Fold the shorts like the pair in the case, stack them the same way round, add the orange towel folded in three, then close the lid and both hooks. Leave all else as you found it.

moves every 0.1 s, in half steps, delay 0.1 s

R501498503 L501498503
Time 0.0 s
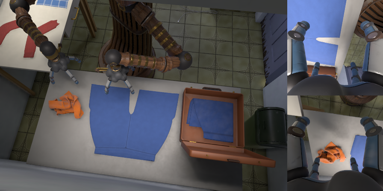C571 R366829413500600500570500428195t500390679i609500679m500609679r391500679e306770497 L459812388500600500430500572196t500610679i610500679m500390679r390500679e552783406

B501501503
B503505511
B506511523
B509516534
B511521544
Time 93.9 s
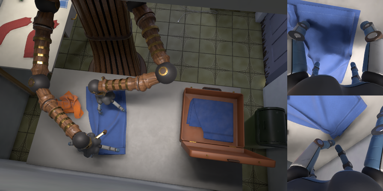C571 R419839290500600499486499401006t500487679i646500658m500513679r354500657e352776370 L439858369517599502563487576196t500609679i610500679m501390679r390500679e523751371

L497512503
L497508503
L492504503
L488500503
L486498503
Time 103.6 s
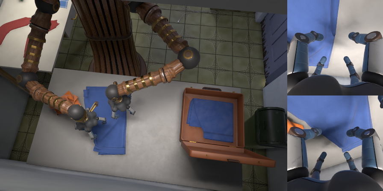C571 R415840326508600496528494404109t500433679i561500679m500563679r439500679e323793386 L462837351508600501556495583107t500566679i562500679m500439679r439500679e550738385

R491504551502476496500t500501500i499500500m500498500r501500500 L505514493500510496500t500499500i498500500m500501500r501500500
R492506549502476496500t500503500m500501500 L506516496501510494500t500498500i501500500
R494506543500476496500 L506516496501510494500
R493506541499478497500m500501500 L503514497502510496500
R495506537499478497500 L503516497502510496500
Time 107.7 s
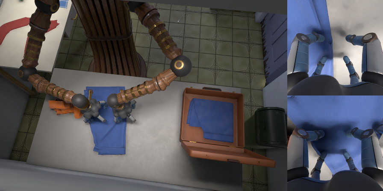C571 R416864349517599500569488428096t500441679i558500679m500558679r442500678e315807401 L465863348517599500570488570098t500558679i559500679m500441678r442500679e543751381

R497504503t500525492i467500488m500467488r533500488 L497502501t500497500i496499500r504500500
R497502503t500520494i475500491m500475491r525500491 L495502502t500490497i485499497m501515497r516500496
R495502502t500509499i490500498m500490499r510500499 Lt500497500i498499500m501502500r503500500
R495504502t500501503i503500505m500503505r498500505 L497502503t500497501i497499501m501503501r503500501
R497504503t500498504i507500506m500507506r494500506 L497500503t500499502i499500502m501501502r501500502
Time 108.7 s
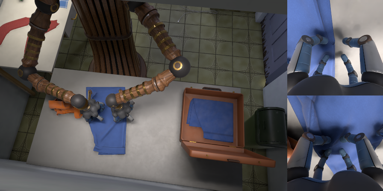C571 R414865349517598499569487429051t500467675i538500678m500538678r467500676e313808403 L463863348517599499570488570071t500545679i545501679m499454679r457500679e541752380

R493508501t500493504i499500500m500499500r494500503 L495502502t500495500m501505500r505500500
R493506501t500495503i497500499m500497499r497500502 L495502502t500495500i496499500m502505500r505500500
R493506501t500502500i487500495m500486495r508500498 L495502502t500495500i496499500m502505500r505500500
R493506501t500511496i475500489m500475489r520499491 L496502500t500495500i496499500m502505500r505500500
R493506501t500517492i470500484m500469484r528499485 L495502502t500495500i494499500m502506500r505500500
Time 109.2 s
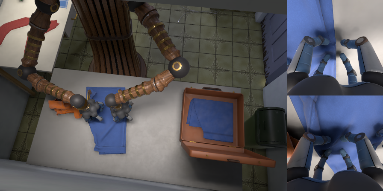C571 R413865349517599500569488429040t500470675i531500675m500530676r471501675e313808403 L462864348517599499570488570057t500536679i540501679m498460679r464500679e540753379

R495502502t500514493i478500488m500478488r522499488 L495502502t500495500i494499500r505500500
R497500503t500509496i488500495m500488495r512500495 L497502503t500495500i495498500m502506500r505500500
R497502503t500506499 L497502503t500495500i496498500r505500500
R495502502t500507498i491501496m500492496r509500496 L497502503t500495500i494498500m502506500r505500500
R495502502t500508497i489500495m500490495r511500495 L497502503t500496500i490499500m502505500r505500500
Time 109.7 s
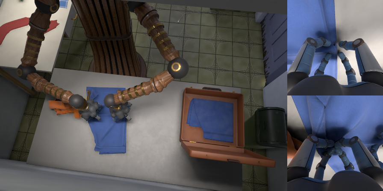C571 R412867349518598499569487429007t500483671i511500668m500510668r489500668e312809405 L461864348517599499570488570042t500528679i533501679m498467679r471500679e539753379

R497502501t500508496m500489494r512500494 L497504503t500495500i494499500m502507500r505500500
R497504501t500509496i488500494m500488494r513499494 L497504503t500496500i495499500r505500500
R496504500t500510495i487500492m500487492 L497504503t500495500i494499500m502507500r505500500
R495504502m500486492r514499492 L497504503t500496500m502506500r505500500
R493506501t500510494i486501492m500485491r515499491 L497504501t500495500i494498499m502508499r505500499
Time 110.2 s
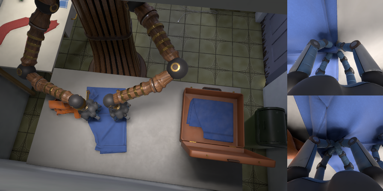C571 R411867349518598500569487429006t500485672i510499669m500510670r489501670e311809405 L460864348517599499570488570030t500522679i527502679m498472680r478500679e538753379

Rt500510494 L497506501t500495500i493498499m502503499r506500499
R493506501 L497506503t500495500i495498500r506500500
R493506501t500510495m500484490r516498491 L497506503t500495500i499499500r506500500
R493506501t500510494i486500490 L497506503t500491495i486499493m502516493r513500493
R493508501t500511494i485500490r517498490 L495506502t500482489i473499485m502529485r525500484
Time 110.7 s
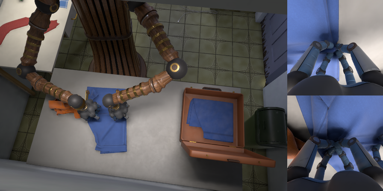C571 R410867349518598499569487429005t500486672i509500670m500510671r489502670e311809406 L459864348517599500570488570020t500515680i522501679m498476679r486500680e537754378

R491508501m500483489 Lt500477484i465499476m502537477r531500476
L497502501t500480486i469500479m502530480r528500479
Lr526500480
R496506500t500511493i484500489m500482488r518498489 L499504502m503525482
hold
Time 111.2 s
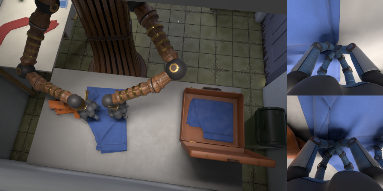C571 R410866349518598500569487429005t500486673i509500670m500511671r489502671e310809406 L458865348517599500570488570004t500511677i516500677m497487675r492500675e537754378

L500504500
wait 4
R497500501
R496500500
R497500501t500512493
R497496501 L501504503
R500494500
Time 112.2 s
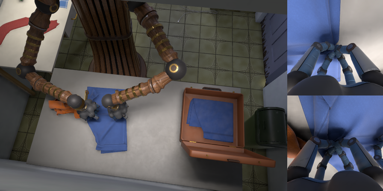C571 R409866349518598500569487429005t500486673i509499670m500511672r489502672e310809406 L458865348517599500570488570004t500511677i516500677m497487675r492500675e537754378

R504492502i483501489r519498487
R508492501t500513492m500481487
R513492501
R516494503
R518496503
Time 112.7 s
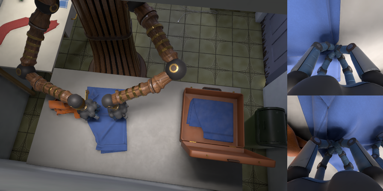C571 R411864349517598500569487429005t500486674i509499671m500511672r489502672e312808404 L458865348517598500570488570004t500511677i516500677m497487675r492500675e537754378

R516496503
R513498501
hold
hold
R501498503
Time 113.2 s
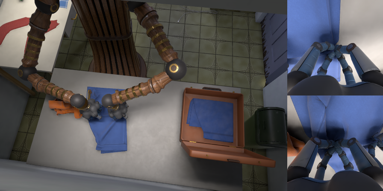C571 R414864349517598500569488429005t500486674i509499671m500511672r489502672e314808403 L458865348517599500570488570004t500511677i516500677m497487675r492500675e537754378

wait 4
R502500501
hold
hold
hold
Rt500508494i489501492m500486491r514498491
Rt500487502i513501503m500510502r490498502
Rt500466505i540501508m500536507r464498507
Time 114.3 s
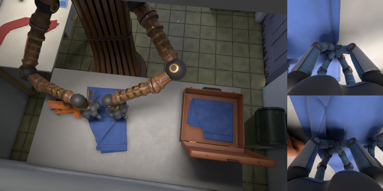C571 R415864349517598500569487429005t500486674i509499671m500511672r489502672e314808403 L458865348517599500570488570004t500511677i516500677m497487675r492500675e537754378

Rt500461505i548501508m500543507r457499507
Rt500473503i537500505m500537505r463500505
Rt500482501m500521501r479500501
Rt500487500r486500500
Rt500489500r489500500
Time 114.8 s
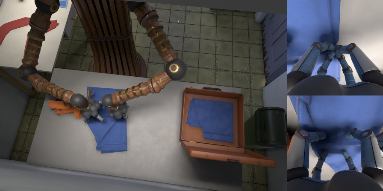C571 R415864349517598499569487429095t500443679i558500679m500558679r445500679e314808403 L458865348517599500570488570004t500511677i516500677m497487675r492500675e537754378

Rt500492500m500501500r491500500
hold
Rt500501500i496500499m500496499r502500500
Rt500507500i489500498m500489498r510500499
Rt500513498i483500496m500483496r518500497
